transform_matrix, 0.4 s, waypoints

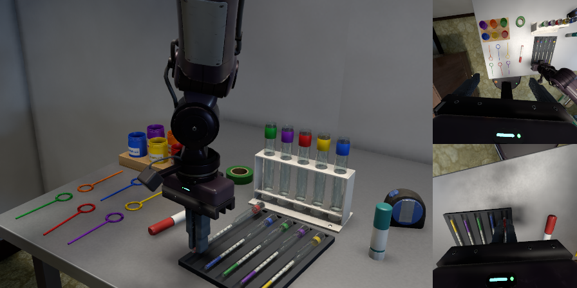R 467 -170 37, 0 0 -100, -9 100 0, 5. L 523 76 467, 0 0 -100, 0 -100 0, 110. Camera 65 -619 449, 65 66 -37, 71 -70 0
right matrix: -0.996 -0.089 0.003 0.467 -0.089 0.996 -0.001 -0.170 -0.002 -0.002 -1.000 0.037; gripper: 0.005
left matrix: 1.000 0.000 -0.002 0.523 0.000 -1.000 0.002 0.076 -0.002 -0.002 -1.000 0.467; gripper: 0.110

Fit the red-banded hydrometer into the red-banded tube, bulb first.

right matrix: -0.997 -0.081 0.001 0.467 -0.081 0.997 0.012 -0.168 -0.001 0.011 -1.000 0.076; gripper: 0.004
left matrix: 1.000 0.000 -0.001 0.523 0.000 -1.000 0.001 0.076 -0.001 -0.001 -1.000 0.466
